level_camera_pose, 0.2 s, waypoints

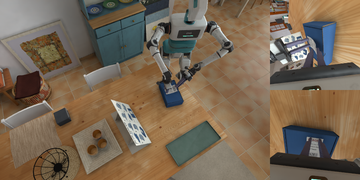R 285 1339 779, 13 99 3, -24 0 97, 30. L 387 1324 808, -69 52 -50, 53 84 13, 14. Base. Camera 1429, -1 86 50, 100 1 0
R571835445513599503476500597030 L597831452431552450553584513014 B500500500

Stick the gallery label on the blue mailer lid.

R572836445514599503476500597030 L602830453431556455556581514000
